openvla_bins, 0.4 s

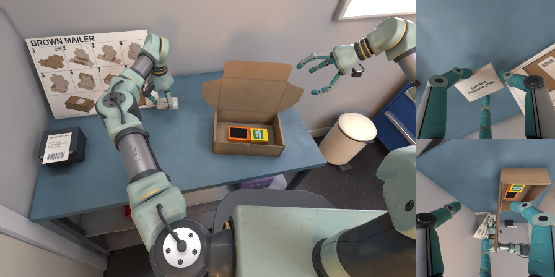R 352 -218 801, -66 29 69, -49 54 -69, 100, tips 0 -58 147, 50 29 147, -50 29 147. L -177 -148 929, -4 59 81, -100 4 -8, 55, tips 0 33 146, 32 -18 146, -31 -18 146. Base. Camera 1544, 4 -59 -81

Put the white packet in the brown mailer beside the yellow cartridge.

128 128 128 128 128 128 180 128 128 128 128 128 128 128 128 128 175 152 71 128 132 134 71 128 128 128 128 128 128 128 128 128 128 128 128
